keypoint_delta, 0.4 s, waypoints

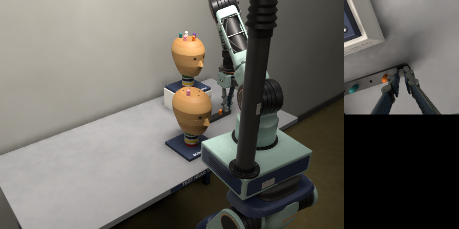R 253 812 1459, 0 100 0, 82 0 57, 13. Base. Camera 851, -1 50 86, 100 1 0

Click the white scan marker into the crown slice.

R446366437512500508490500493 B500500500
